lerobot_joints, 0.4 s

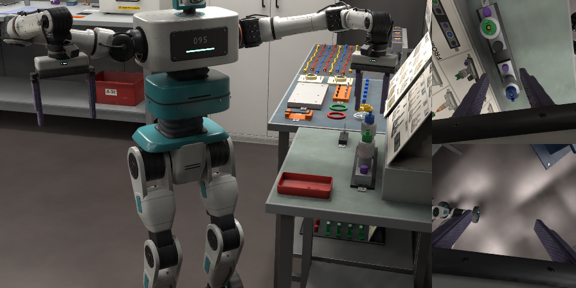R joints 11 105 5 103 108 -102 14, 342 -487 246, 0 0 -100, 0 -100 0, 128. L joints 108 52 -101 72 100 -97 -31, 533 386 193, 0 0 -100, -78 -62 0, 64. Torso joints 388. Base. Camera 1883 -815 771, -83 42 -37, 45 89 -1
{"right_j1.pos": 11.1, "right_j2.pos": 104.6, "right_j3.pos": 5.2, "right_j4.pos": 103.2, "right_j5.pos": 108.0, "right_j6.pos": -102.3, "right_j7.pos": 14.4, "right_grip.pos": 100, "left_j1.pos": 108.1, "left_j2.pos": 51.6, "left_j3.pos": -100.7, "left_j4.pos": 72.5, "left_j5.pos": 99.8, "left_j6.pos": -96.9, "left_j7.pos": -31.3, "left_grip.pos": 50, "t1.pos": 388.0, "forward.pos": 0.0, "left.pos": 0.0, "turn_left.pos": 0.0}

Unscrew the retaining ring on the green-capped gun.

{"right_j1.pos": 11.2, "right_j2.pos": 104.5, "right_j3.pos": 5.1, "right_j4.pos": 103.2, "right_j5.pos": 108.1, "right_j6.pos": -102.4, "right_j7.pos": 14.4, "right_grip.pos": 100, "left_j1.pos": 103.8, "left_j2.pos": 36.9, "left_j3.pos": -99.5, "left_j4.pos": 56.5, "left_j5.pos": 99.8, "left_j6.pos": -94.9, "left_j7.pos": -42.6, "left_grip.pos": 50, "t1.pos": 388.0, "forward.pos": 0.2, "left.pos": 0.0, "turn_left.pos": 0.0}
